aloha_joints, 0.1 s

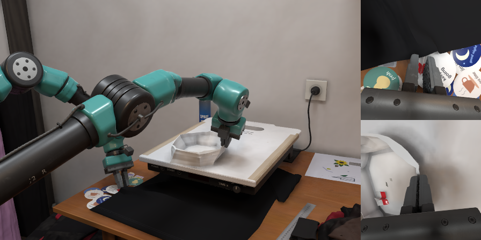R joints -5 67 35 -2 59 -14, 903 -181 192, 33 33 -89, 31 -92 -23, 2. L joints -4 62 74 14 54 -112, 696 114 23, -17 -50 -85, -95 32 0, 12. Camera -8 -841 602, 70 66 -29, 68 -73 -3
[-0.063, 1.090, 1.294, 0.237, 0.934, -1.956, 0.12, -0.090, 1.173, 0.615, -0.026, 1.021, -0.236, 0.02]

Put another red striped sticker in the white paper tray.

[-0.058, 1.090, 1.292, 0.235, 0.938, -1.959, 0.12, -0.090, 1.173, 0.615, -0.026, 1.021, -0.236, 0.05]
